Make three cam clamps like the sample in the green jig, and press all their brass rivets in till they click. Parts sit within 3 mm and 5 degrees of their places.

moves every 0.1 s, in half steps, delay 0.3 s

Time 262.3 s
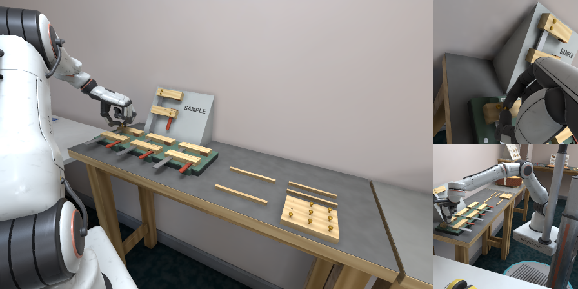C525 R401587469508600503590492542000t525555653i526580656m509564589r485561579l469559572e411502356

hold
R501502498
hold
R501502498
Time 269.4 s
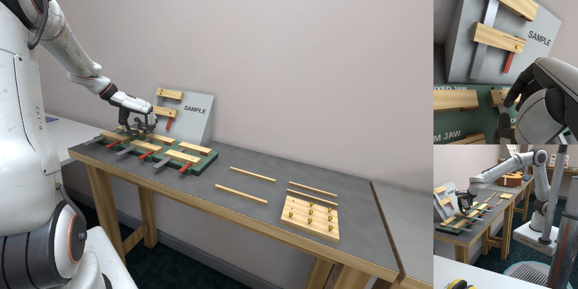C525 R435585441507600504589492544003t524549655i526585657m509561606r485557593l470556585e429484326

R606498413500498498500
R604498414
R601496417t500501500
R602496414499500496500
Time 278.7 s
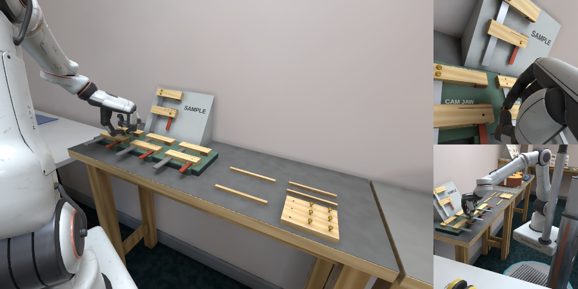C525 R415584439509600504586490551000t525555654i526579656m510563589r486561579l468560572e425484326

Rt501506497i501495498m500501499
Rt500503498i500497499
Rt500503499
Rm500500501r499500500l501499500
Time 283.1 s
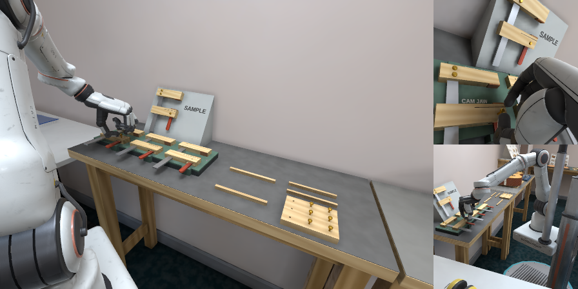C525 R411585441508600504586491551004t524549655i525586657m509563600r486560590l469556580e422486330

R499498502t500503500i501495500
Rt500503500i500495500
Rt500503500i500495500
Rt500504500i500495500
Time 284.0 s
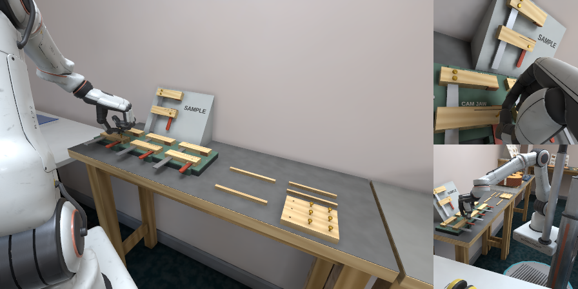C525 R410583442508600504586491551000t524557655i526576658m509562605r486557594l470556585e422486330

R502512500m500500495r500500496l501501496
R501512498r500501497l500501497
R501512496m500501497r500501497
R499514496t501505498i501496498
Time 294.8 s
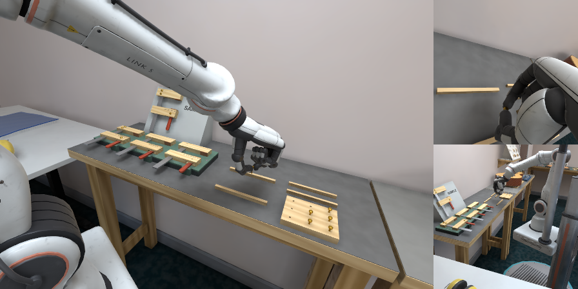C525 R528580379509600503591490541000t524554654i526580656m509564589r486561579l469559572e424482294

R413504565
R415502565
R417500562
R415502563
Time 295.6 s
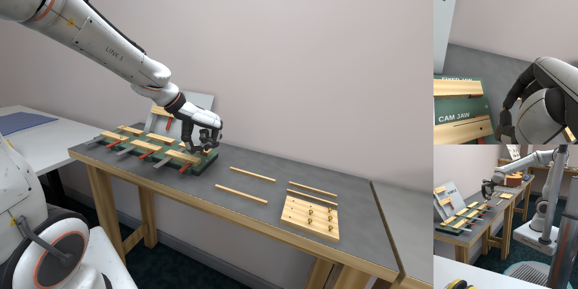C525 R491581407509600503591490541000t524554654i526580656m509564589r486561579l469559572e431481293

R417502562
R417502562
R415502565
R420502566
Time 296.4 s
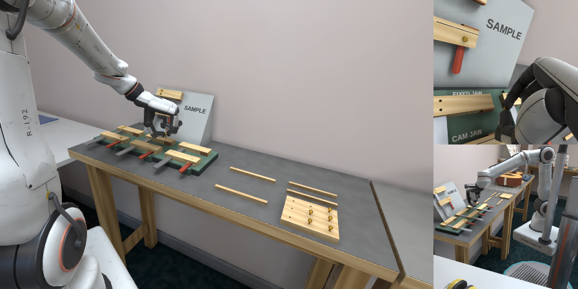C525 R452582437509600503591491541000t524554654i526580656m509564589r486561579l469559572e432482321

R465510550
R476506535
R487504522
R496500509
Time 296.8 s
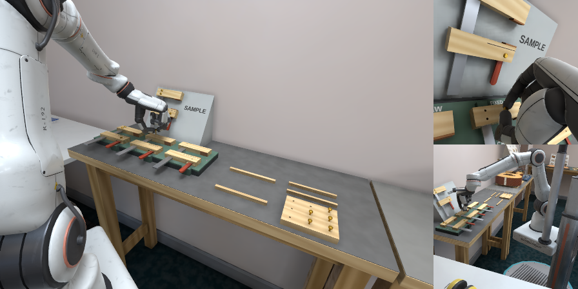C525 R441584451508600502591492542000t524554654i526580656m509564589r486561579l469559572e428487336

hold
hold
hold
hold
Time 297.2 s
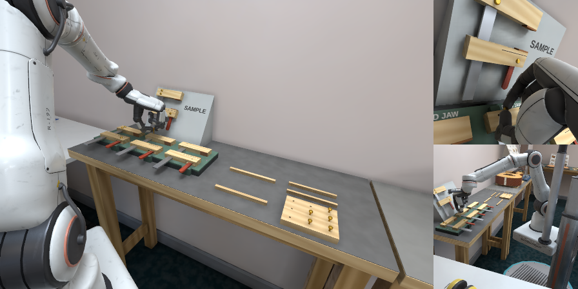C525 R439585454508600503590492542000t524554654i526580656m509564589r486561579l469559572e427488338

hold
hold
R501498498
hold
hold
R501498498
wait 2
R501502496
R501504496
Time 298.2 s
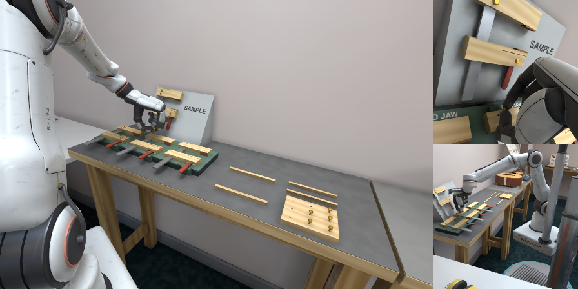C525 R440585454508600503590492542000t524554654i526580656m509564589r486561579l469559572e427488338

R500506498
R500506498
R501504496
R501502496
hold
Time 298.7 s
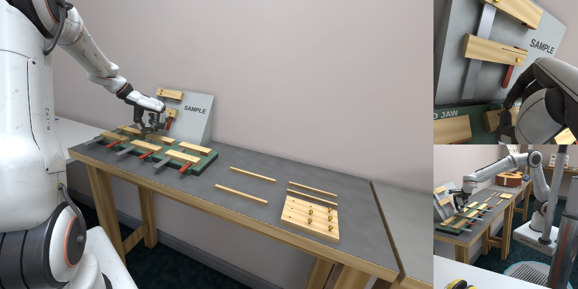C525 R440586454508600503590492542000t524554654i526580656m509564589r486561579l469559572e427488338

R500502498
hold
R501502498
R501502498
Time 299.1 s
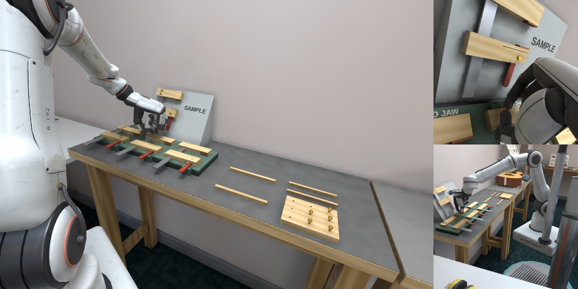C525 R440587454508600503590492542000t524554654i526580656m509564589r486561579l469559572e427488338

hold
R500502498t502505498i501496499
Rt501503499i500498500
R501504498
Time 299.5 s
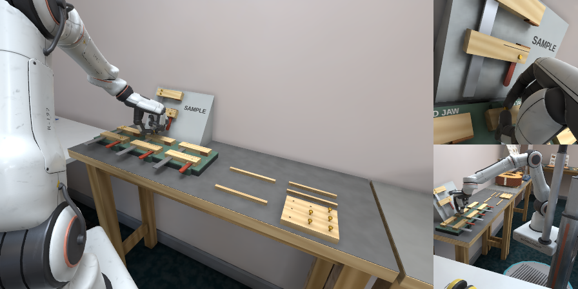C525 R440588454508600503590492542000t524554654i526580656m509564589r486561579l469559572e427488339

Rt501503498m500499501
R500498498t501504498i501496498
Rt501505498i501495498
Ri501494497m500500499
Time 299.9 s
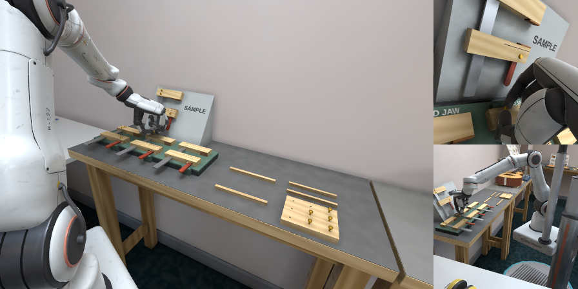C525 R440588454508600503590492542000t525554654i526580657m509564589r486561579l469559572e427488339

hold
hold
hold
Ri501495498
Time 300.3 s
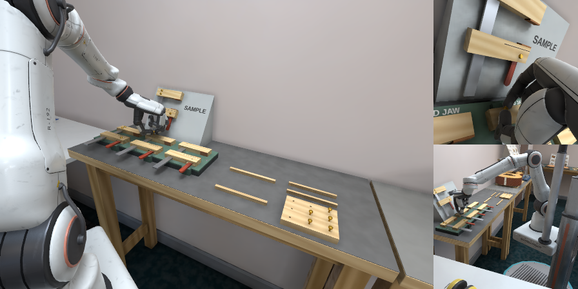C525 R439588454508600503590492542000t525554653i526580657m509563590r486561579l469559572e427488339

Rt500502499i500498499
R502498500t500499500i500501500
hold
Rt500498500i500502500
Rt500498500i500502500
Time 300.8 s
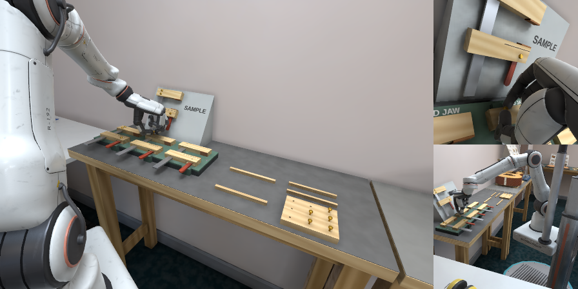C525 R439588454508600503590492542000t525554654i526581657m509564589r486561579l469559572e427488339

Rt500497500i499503500
hold
Rm500499507r500498506l501498505
Rt500498501m500499508r500498505l500498504
Rm500501510r500497510l501497508
R501492498m500500504r500499506l500499505
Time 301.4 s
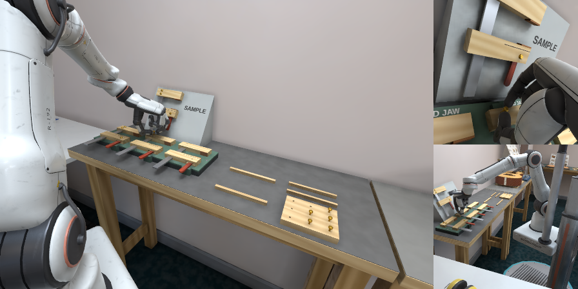C525 R440588454508600503590492542003t525550654i525585657m509564589r486561579l469559572e427488339

R501482496m500500503r500500505l501500505
R499476496m500500503r500500503l500500502
R500476498t499502500i500498500m500499507r500499504l501499504
R500482500t500505500i501494500
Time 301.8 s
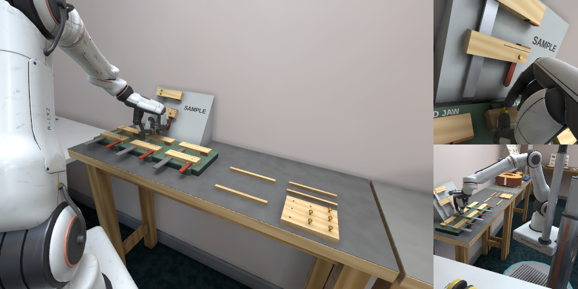C525 R440587454508600503590492542004t525548655i525585657m509563598r486558589l469556580e427488339

R500492502
R500498502t500504500i501494499
Rt500503500i501494500
Rt500503500
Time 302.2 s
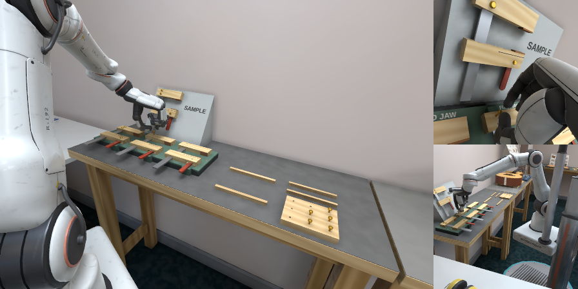C525 R439583454508600503590492542000t524551655i526582657m509562605r486557593l470555584e428488337

Rt500503500i500496500
Rt500504500
Rt500504500
Rt500502498i501496498m499500499
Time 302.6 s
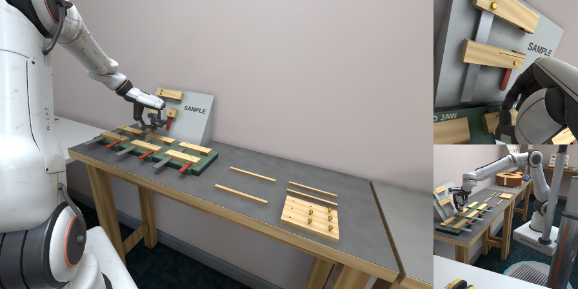C525 R439583454508600503590492542000t525556655i526575657m509562605r486557594l470555585e427488338

R500504498t500501498m500500496r500500497l500501497
R500508498m500499495r500500496l501500496
R501510498t500502499m500500495r500500496l501500496
R501510498i500498499m500500496r500500496l500501497
R501510498m500501497r500501497
R500514498t500504499i500497499
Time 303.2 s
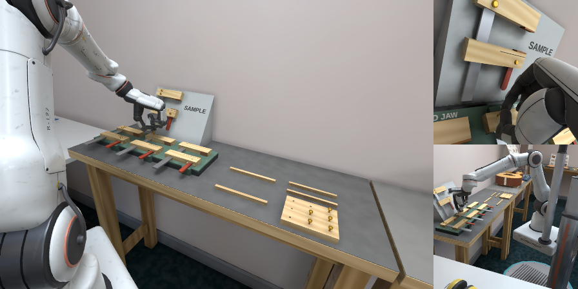C525 R439584454508600503590492542000t524556654i527574657m509562602r486557591l470556582e427488338

R500516498t501507497i501494497m500501498r499501497l501500498
R501514496t501509496i501492496m500500496r499501496l501501497
R503514495m500500496l501501497
R501518498m500500496r500501496l500501497
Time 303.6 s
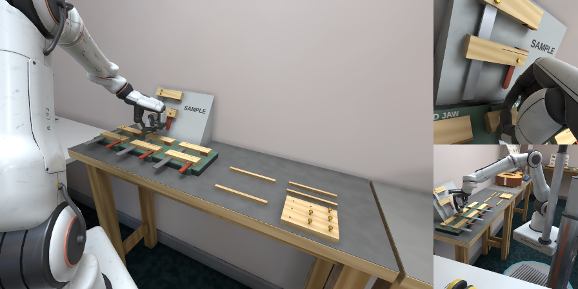C525 R439587454508600503590492542000t524556654i527573656m509562598r486558587l469557579e427488339

R501522498m500500496r500501496l500501497
R501524496m500501496l500501497
R501524496r500502498
R501526496
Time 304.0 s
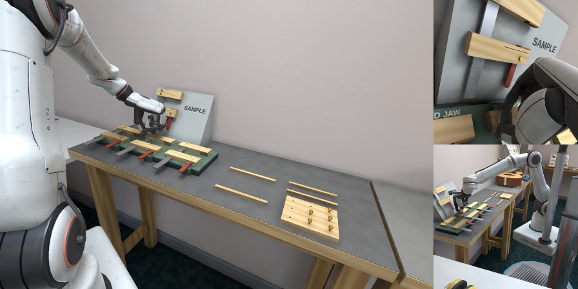C525 R439587454508600504590491542000t524557653i527572655m509562594r486559583l469558576e427488339

R502500500500500500500m500501499r500502499
R501498498
hold
hold
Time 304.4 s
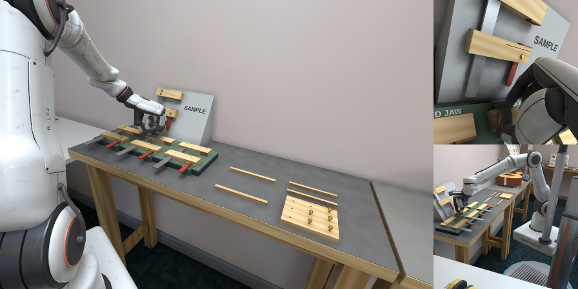C525 R439589454508600504590491542000t524557653i527573654m510563590r486560580l469559573e427488339

hold
hold
R501488496498500499500
R501474496
R501476498
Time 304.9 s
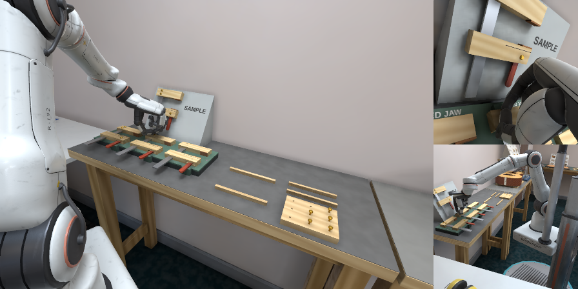C525 R439588455508600504590491542000t524557654i527573655m510564589r486561580l469559573e427488339

hold
hold
hold
R508498492
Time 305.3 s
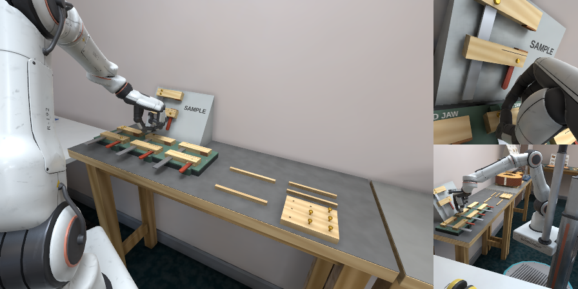C525 R439585454508600503590491542000t524557654i527573656m510564589r486561580l469559573e427488338

R520498481
R539498465t501507497i501494497m500500498r499501498l500501498
R554498453t500501500i500499500m500501497r499501497
R571498439t500500499i501500500m500499501r500500501l501500501
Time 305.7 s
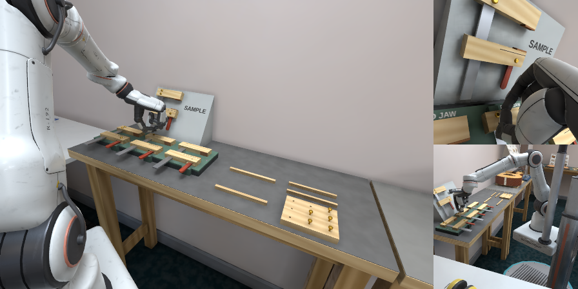C525 R441585453508600503590491542000t524557654i527573656m510564589r486561580l469559573e428488338

R586498425i500501499m500499503r500499502l500499502
R595498418t500499499i500503499m500499503r500498505l501498505
R600498415500502500500t500495500i499508500m499498512r500499504l502496505
R600498413t501493501i499510501m499500510r500498507l501497509
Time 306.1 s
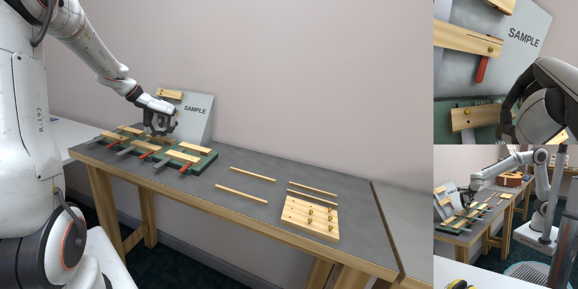C525 R456585440508600503590492542000t524556654i527574656m510564589r486561580l469559573e433483324

R600498413i499508501m499499508l500499505
R602498412t500497501m500500503l500500503
R598498415m500500503r500500503l501500502
R600498415m500500503l501499504
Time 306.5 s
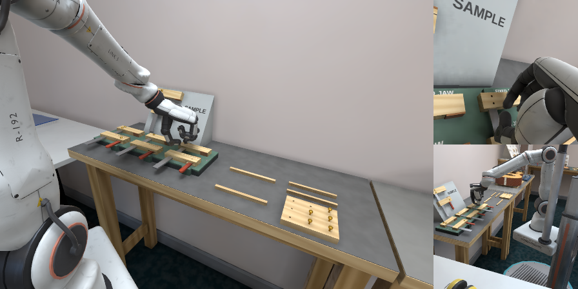C525 R476585424507600504590492542001t524551654i526583657m509562599r486559586l469556580e435481311

R602498414m500500503r500500503l501500503
R602498412m500500503r500500503l501500502
R602496412t500501500m500500503
R600496415r500499502
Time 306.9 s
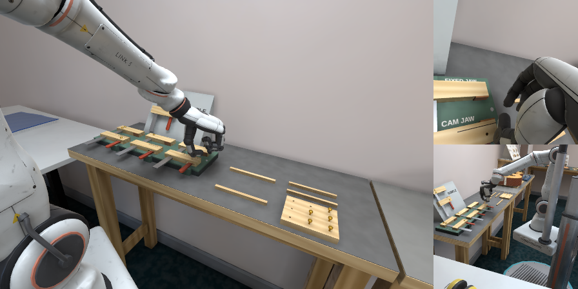C525 R498585406506600504590493542003t524549655i526585657m509562602r486559590l469555583e433481297

R600498415
R602498414r500499501
R602498414r500499501
R597498418
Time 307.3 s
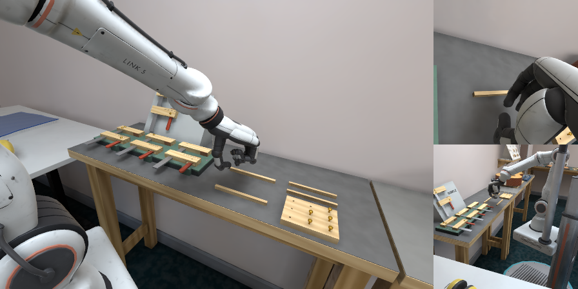C525 R520585387506600504590493542003t524550655i526585657m509562605r486558593l470555585e427481293

R595498420
R593500421
R591502421
R583502427
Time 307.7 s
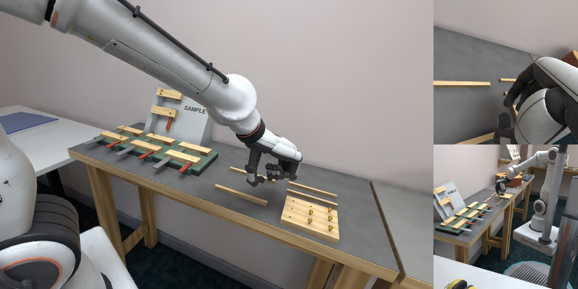C525 R542585369506600505590492542002t524550655i526585657m509562606r486557594l470555585e428481299

R566504444
R546502462
R529502476
R514500488
